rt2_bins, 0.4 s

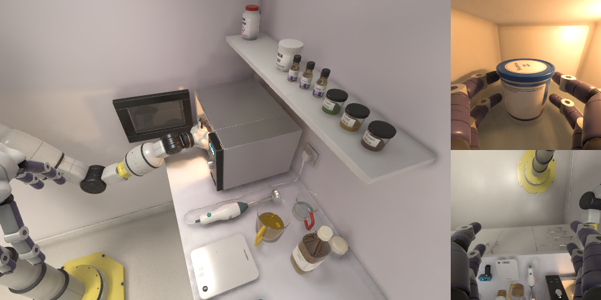R 449 -129 309, 0 0 -100, -7 100 0, 202, tips 29 -117 235, 29 116 235, -29 116 235, -29 -116 235. L 1107 395 63, 96 27 -10, 28 -96 -1, 118, tips 29 72 234, 29 -72 234, -29 -72 234, -29 72 235. Camera 869 -503 842, 16 68 -71, 98 -22 1

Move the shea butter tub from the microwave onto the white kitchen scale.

0 128 128 128 128 128 128 0 128 128 128 128 128 128 128 128 128 128 128 128 122 127 128 128 128 128 128 128 123 128 128 133 128 128 133 128 128 123 128
